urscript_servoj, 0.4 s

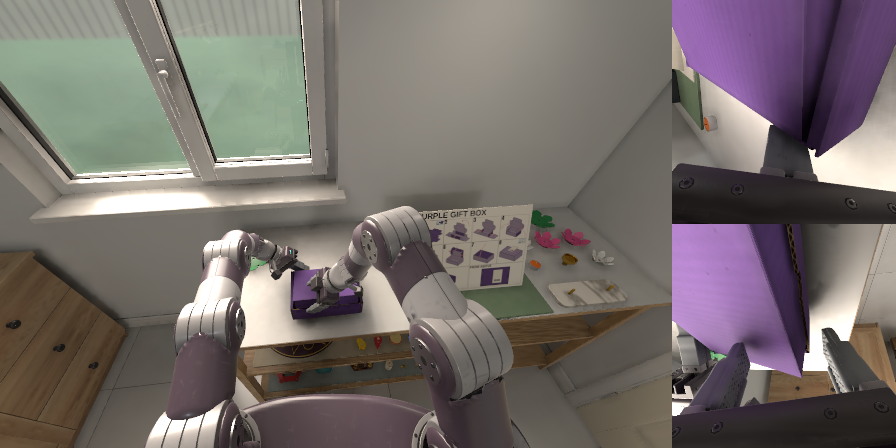R joints -23 38 26 95 -91 -26 21, 447 79 106, 12 53 -84, -98 -7 -19, 74. L joints 10 82 1 56 -125 -61 137, 595 117 44, 7 -72 -70, -3 69 -72, 0. Torso joints 748. Base. Camera 26 2 829, 72 0 -69, 1 -100 0
servoj([-0.3968, 0.6703, 0.4456, 1.6559, -1.5817, -0.4522, 0.3714]) # right
rq_move(54) # right
servoj([0.1668, 1.4280, 0.0157, 0.9714, -2.1791, -1.0623, 2.3972]) # left
rq_move(255) # left
set_torso([0.748])
set_base([0.000, 0.000, 0.0000])

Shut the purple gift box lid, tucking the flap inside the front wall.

servoj([-0.3746, 0.8876, 0.1925, 1.6251, -2.0645, -0.5920, 0.9277]) # right
rq_move(68) # right
servoj([0.1682, 1.4285, 0.0152, 0.9704, -2.1799, -1.0640, 2.3970]) # left
set_base([0.000, 0.000, -0.0001])
